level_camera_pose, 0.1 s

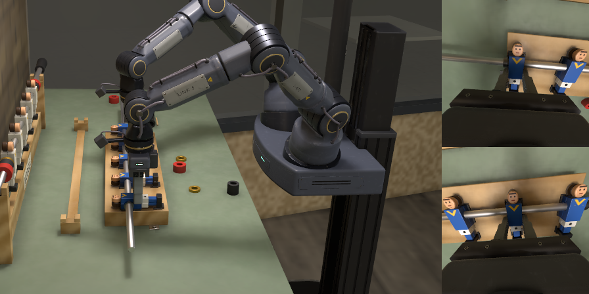R -215 708 1751, 2 100 1, -16 0 99, 29. L -157 708 1396, 0 100 0, -16 0 99, 29. Base. Camera 779, 2 38 93, 100 -6 0
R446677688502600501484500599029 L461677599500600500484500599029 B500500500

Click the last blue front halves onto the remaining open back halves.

R447682688504600502484499599001 L461677599500600500484500599042
